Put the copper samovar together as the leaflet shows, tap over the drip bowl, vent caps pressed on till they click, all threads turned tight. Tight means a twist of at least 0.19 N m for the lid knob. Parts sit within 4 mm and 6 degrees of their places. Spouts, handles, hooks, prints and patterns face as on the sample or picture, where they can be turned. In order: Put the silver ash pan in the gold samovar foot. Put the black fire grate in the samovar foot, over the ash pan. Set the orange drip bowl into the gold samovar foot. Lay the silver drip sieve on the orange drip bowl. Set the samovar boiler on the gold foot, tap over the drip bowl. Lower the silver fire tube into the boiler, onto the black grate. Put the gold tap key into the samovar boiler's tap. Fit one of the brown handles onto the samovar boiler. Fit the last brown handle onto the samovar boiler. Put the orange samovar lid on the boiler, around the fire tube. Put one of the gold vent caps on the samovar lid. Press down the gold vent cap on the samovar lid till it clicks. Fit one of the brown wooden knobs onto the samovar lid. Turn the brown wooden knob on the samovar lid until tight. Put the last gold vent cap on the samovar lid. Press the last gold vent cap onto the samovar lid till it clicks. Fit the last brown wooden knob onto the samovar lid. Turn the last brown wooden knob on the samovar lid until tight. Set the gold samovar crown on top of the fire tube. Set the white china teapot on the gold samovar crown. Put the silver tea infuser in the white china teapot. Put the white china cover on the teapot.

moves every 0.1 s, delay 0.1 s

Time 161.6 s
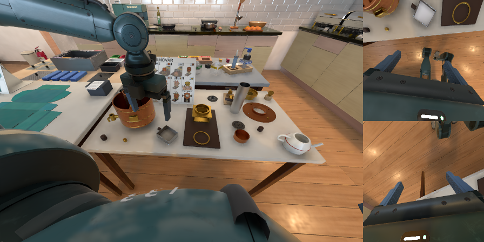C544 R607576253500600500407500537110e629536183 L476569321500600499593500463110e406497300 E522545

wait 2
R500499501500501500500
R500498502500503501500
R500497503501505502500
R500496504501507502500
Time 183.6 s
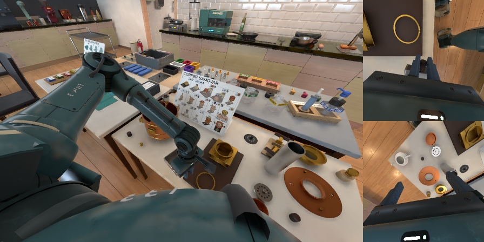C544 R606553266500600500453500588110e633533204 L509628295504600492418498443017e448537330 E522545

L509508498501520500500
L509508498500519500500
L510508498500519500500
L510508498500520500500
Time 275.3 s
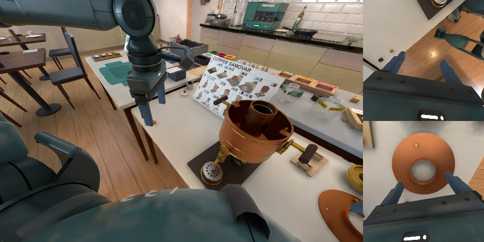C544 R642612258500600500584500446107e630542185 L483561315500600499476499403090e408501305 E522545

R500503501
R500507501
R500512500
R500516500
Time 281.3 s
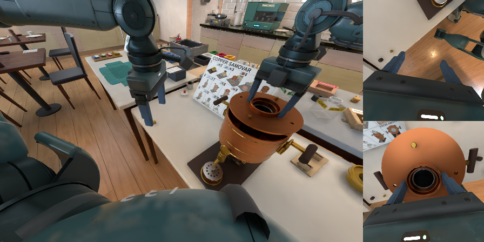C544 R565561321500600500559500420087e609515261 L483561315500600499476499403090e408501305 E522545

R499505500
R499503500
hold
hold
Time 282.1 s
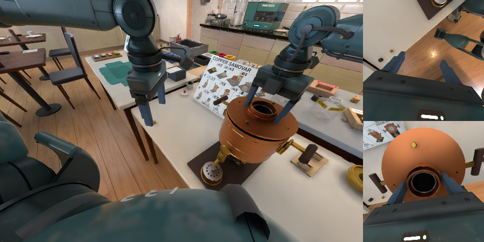C544 R564566321499600500559500420087e610517261 L483561315500600499476499403090e408501305 E522545

R500504500
R500501500
hold
hold
R500501499500500500511
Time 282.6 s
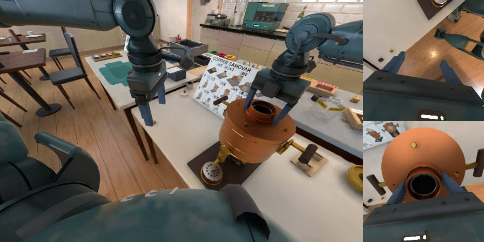C544 R565568321499600500559500420087e610518261 L483561315500600499476499403090e408501305 E522545

hold
hold
hold
R500496501 L499499504
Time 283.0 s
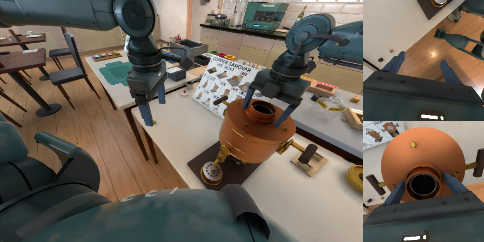C544 R565568321499600500559500420098e610518261 L483561315500600499476499403090e408501305 E522545

R500489501 L496498510
R500479501 L493504518
R500470500 L490514526500499500500
R505468492500498500500 L488523533500499500460
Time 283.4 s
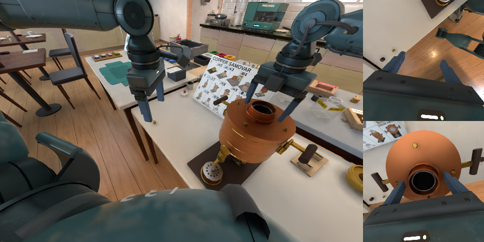C544 R565562322499600500559500420098e610516261 L481562320500600499477499403090e407503305 E522545

R515472477500494500500 L486529537500499500460e494524510
R525481465500492500500 L486533538500499500460
R530489459500491500500 L487535537501499500460
R531495457499490500500 L487535536501499500465e499522509
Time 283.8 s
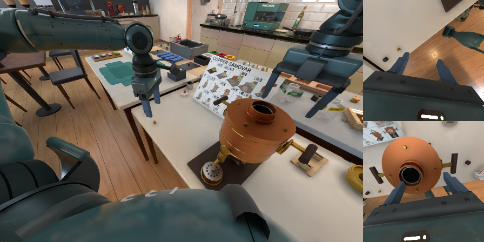C544 R574551309500600501567501426098e618513249 L474577338500600498478498402062e405514310 E522545

R531499455499490500500 L487535536e501523510
R530502456500491500500 L487536536
R531504456500491500500 L487537535501499500500
R531506456499490500500 L488538533
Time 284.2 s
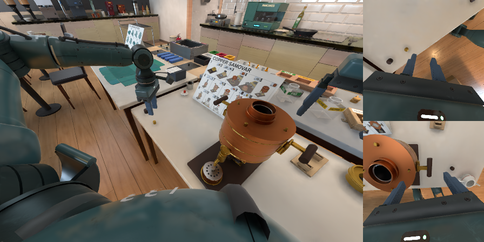C544 R587551290500600501577501436098e628518230 L469593353500600498479498402036e406522314 E522545

R530507456499490500500e513516451 L488539533501499500500e508521511
R529510459499491500500e510518452 L489538531501499500500
R526513462499492500500e506519456 L490536527
R521515470499493500500 L493531521
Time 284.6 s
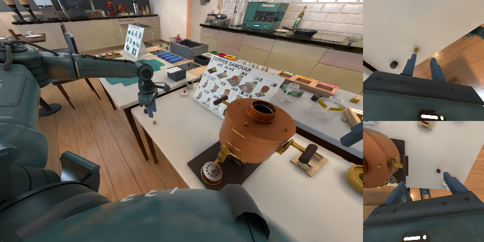C544 R599555272500600500585501447098e633526209 L464609366500600498481499402036e411530319 E522545

R514516481500495500500 L496524513501499500500
R507512490500497500500 L498515507
L500507503
hold
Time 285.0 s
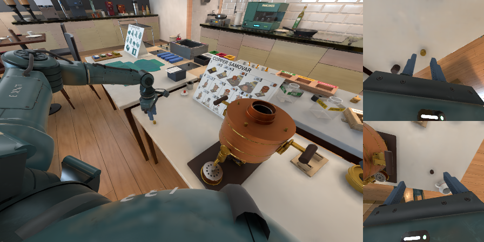C544 R603560267500600501588501452098e633530202 L463616369500600499481499402036e413533321 E522545

hold
R500500500
L500502499
L500506499
L500512500
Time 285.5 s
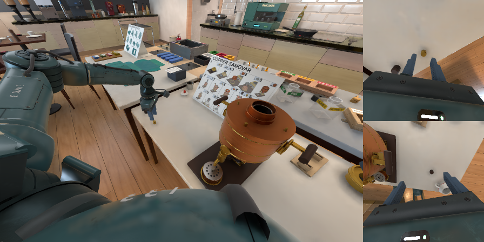C544 R603560267500600500588500452098e633530202 L463617369500600499481499402036e413534321 E522545

L500518500
L500520500
L500517500
L500512500
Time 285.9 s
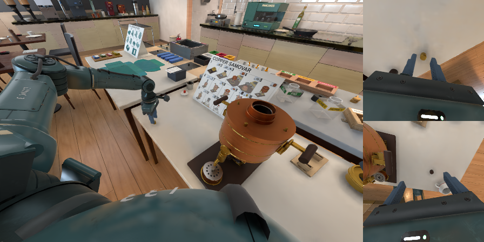C544 R603560267500600500588500452098e633530202 L463624369500600499481499402036e414536322 E522545

L500509500
L500505500
L500502500
hold
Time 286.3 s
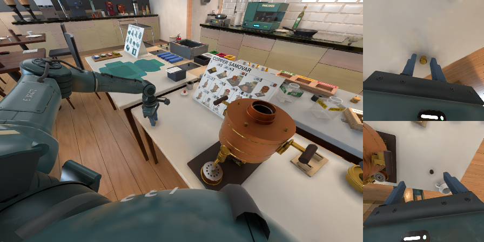C544 R603560267500600500588500452098e633530202 L463628369500600499481499402036e415538322 E522545

L500500500500500500471
hold
hold
hold
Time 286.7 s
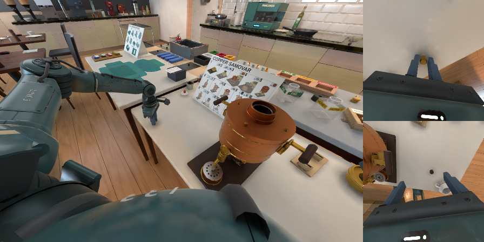C544 R603560267500600500588500452098e633530202 L463628369500600499481499402017e415538322 E522545

hold
hold
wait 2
L501491499
L503481497
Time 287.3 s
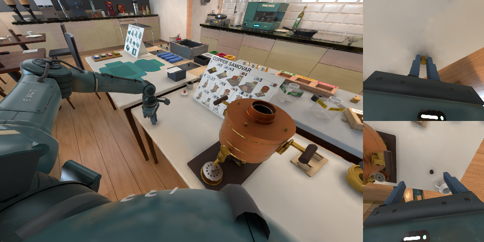C544 R603560267500600500588500452098e633530202 L463627369500600499481499402016e415538322 E522545

L511472492500498500500e498485498
L521467486500497500500e501483499
L528464481499497500500e504482500
L532463478499497500500e507482501
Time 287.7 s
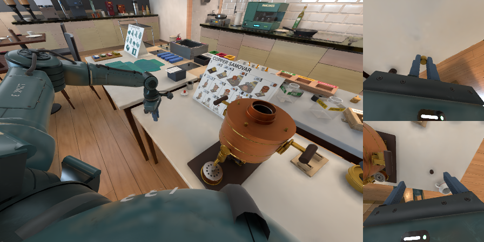C544 R603560267500600500588500452098e633530202 L469615365500600500484500401016e414533321 E522545

L534463476500497500500e510482502
L535465475500497500500e512482502
L535466475499497500500e516482503
L536467476499496500500e520482504
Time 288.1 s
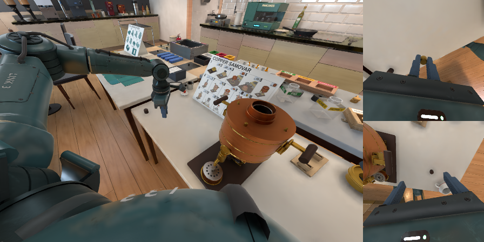C544 R603560267500600500588500452098e633530202 L485598353500600499489499401016e420523322 E522545

L536468476500496500500e520482503
L536468475500497500500e521481502
L536469474500497500500e525481502
L538469474500497500500e528481501
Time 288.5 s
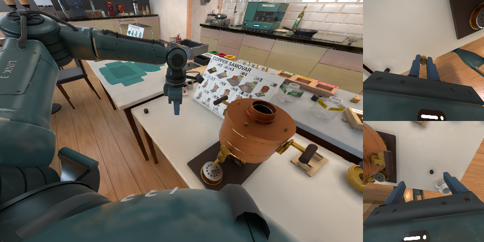C544 R603560267500600500588500452098e633530202 L499586344500600500494500400016e427517323 E522545

L538470474499497500500e530482500
L538470474499497499500e531482498
L538472474500496499500e532482497
L539473474500496500500e534483495
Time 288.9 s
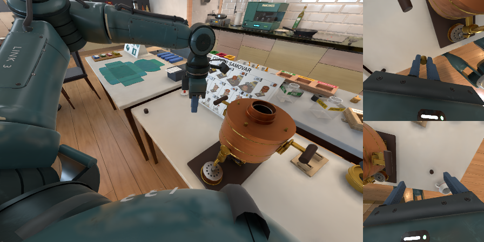C544 R603560267500600500588500452098e633530202 L515573333500600499499499400016e439509323 E522545

L540474473500497500500e537484493
L540475473500497500500e537485491
L541478472500497499500e538486489
L542482471500497499500e540489487
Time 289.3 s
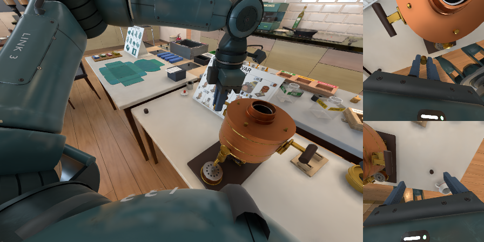C544 R603560267500600500588500452098e633530202 L532562321499600499504499400016e455502320 E522545

L540491472500497500500e539494488
L536500475500497500500e536499489
L524510484500497499500e524503494
L512516492e511505499
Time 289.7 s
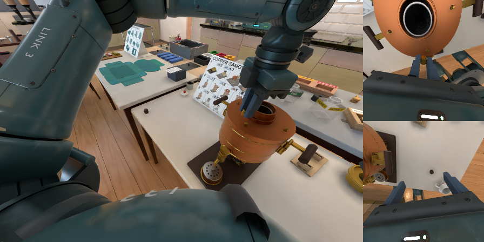C544 R603560267500600500588500452098e633530202 L549560310499600500509500400016e473499314 E522545

L503511498
hold
L500500500
hold
L500501500
L500502501
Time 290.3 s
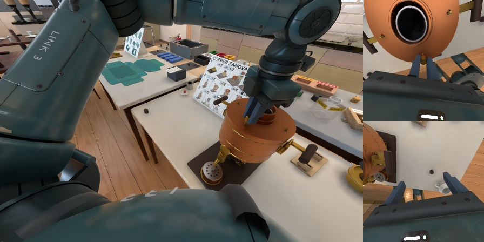C544 R603560267500600500588500452098e633530202 L550563309500600499509499400016e474500315 E522545

L500503501
L500505500
L500507500
L500509500
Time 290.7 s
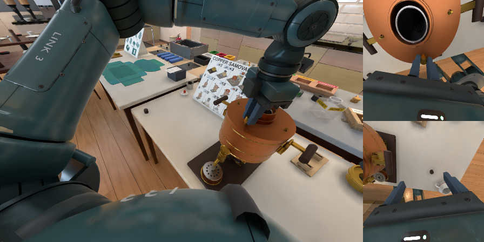C544 R603560267500600500588500452098e633530202 L550565309500600499509499400016e475501315 E522545

L500509500
L500507500
L500504500
L500502500
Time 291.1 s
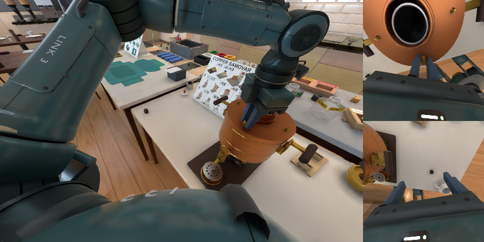C544 R603560267500600500588500452098e633530202 L550568309500600499509499400016e475503316 E522545

hold
hold
L500502500500500501510
L500502500500500501506
hold
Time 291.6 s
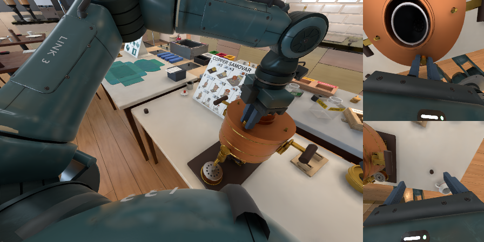C544 R603560267500600500588500452098e633530202 L550569309499600499509500400026e475503316 E522545

L500499500
L500496500
L500492500
L500490501
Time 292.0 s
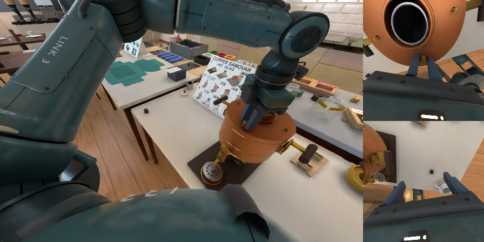C544 R603560267500600500588500452098e633530202 L550567309499600499509500400022e475502315 E522545

L500490501
L500493500
hold
hold
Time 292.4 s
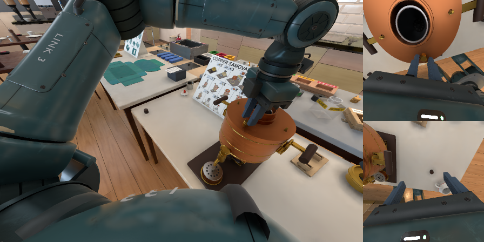C544 R603560267500600500588500452098e633530202 L550564309499600500510500400022e475501315 E522545

L500500500500500500484
hold
hold
hold
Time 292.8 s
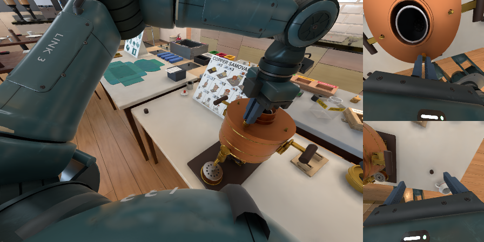C544 R603560267500600500588500452098e633530202 L550564309499600500510500400004e475501315 E522545

L500501500
L500504500
L500506500
L500505500
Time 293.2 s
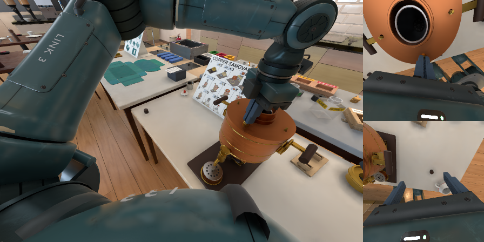C544 R603560267500600500588500452098e633530202 L550565309500600500510500400003e475502315 E522545

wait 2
L500508500
L500511501e502502500
L500514501e503503501
L500516501e503505502
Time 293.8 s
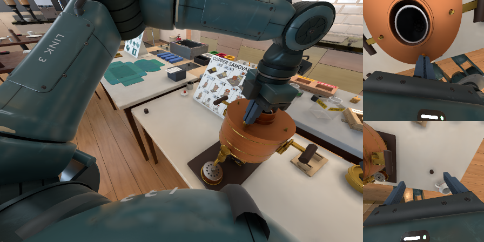C544 R603560267500600500588500452098e633530202 L550565310500600500510500400003e475502315 E522545

hold
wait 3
L500510501
L500503500
L500493500500500500500
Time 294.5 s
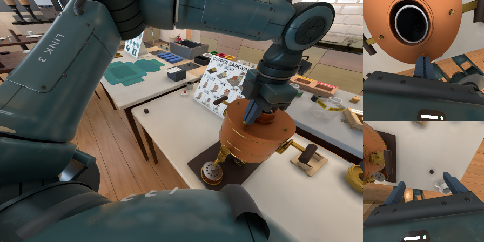C544 R603560267500600500588500452098e633530202 L550565310500600500510500400003e475502315 E522545

L497483502500499499500
L483484513500492499500e481490501
L468495526500484500500e468493506
L460507534500481500500e462499510
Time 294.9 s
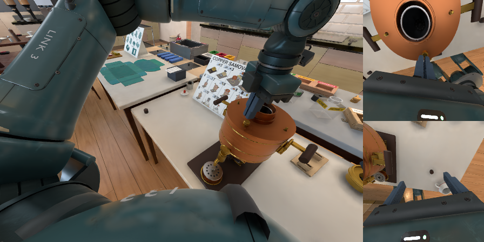C544 R603560267500600500588501452098e633530202 L545560313500600500517500402003e467499316 E522545

L458514534500480500500e461503510
L458517534500480501500e462506509
L459518533500480501540e464507507
L459519533500480500500e465508505
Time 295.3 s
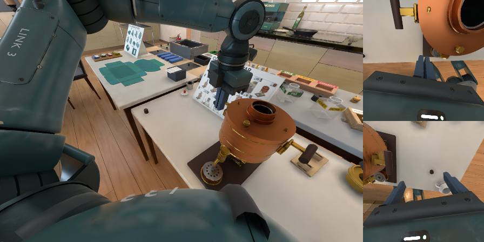C544 R603560267500600500588500452098e633530202 L528566328500600500545500411003e451501320 E522545

L458520533500480500500e466509503
L459520533500481500500
L459520533500481501500
L459521533500480501500
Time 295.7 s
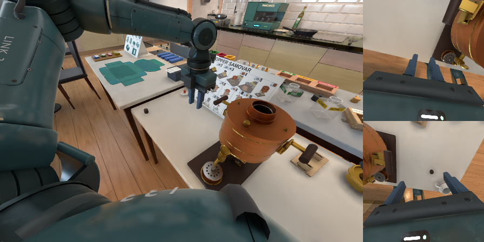C544 R603560267500600500588500452098e633530202 L512573340500600499566499425034e440504321 E522545

L460522533500480500500e476511500
L460522533500480500500e476516501
L460521532501481500500e476522502
L460523532501481501500e479521501
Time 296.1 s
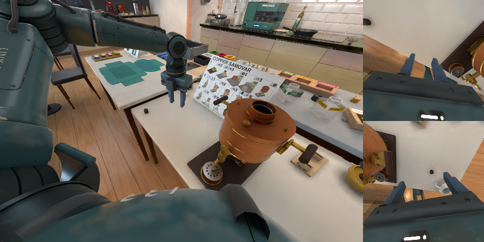C544 R603560267500600500588500452098e633530202 L495583354500600499585500448043e429511321 E522545

L460523532500480501500e482522501
L460523533500480500500e484523501
L460524533500480500500
L461524532500480500500
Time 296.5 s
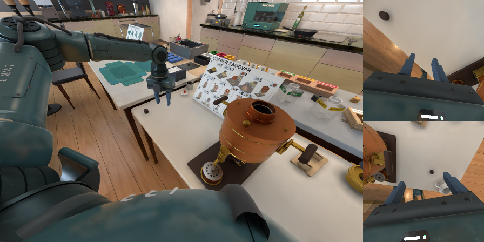C544 R603560267500600500588500452098e633530202 L478592368499600499597500475043e421521322 E522545

L461525531501480500500
L462525531501481500500
L462526531500481501500
L465527530500481501500
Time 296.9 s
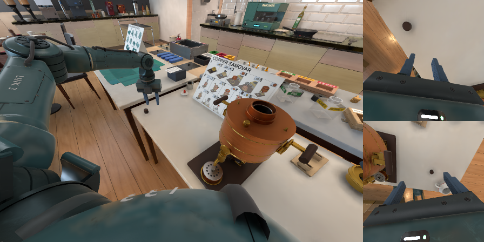C544 R603560267500600500588500452098e633530202 L461603381500600499600500504043e418528323 E522545

L468527527501483500500
L477523519501487500500
L486518512500491500500
L494509506500495500500
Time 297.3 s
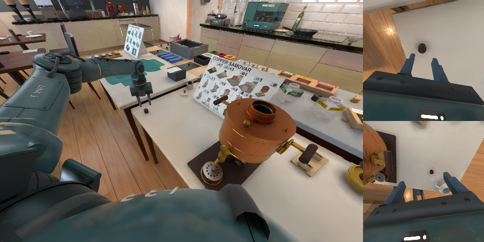C544 R603560267500600500588500452098e633530202 L447615393500600499595501530043e423538326 E522545

hold
L501500500
hold
hold
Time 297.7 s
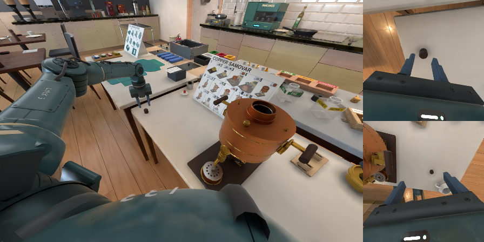C544 R603560267500600500588500452098e633530202 L446617394500600499594501533043e424539326 E522545

hold
L500504499
L500509499
L499516499
L500520500
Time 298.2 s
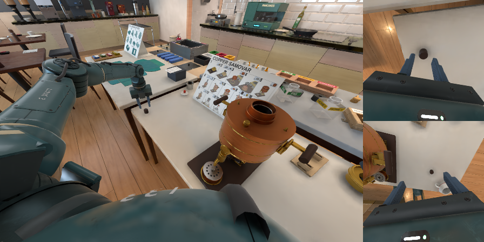C544 R603560267500600500588500452098e633530202 L446619393500600499595501533043e424541326 E522545

L500519500
L500514500501500500500
L500510500
L500507501
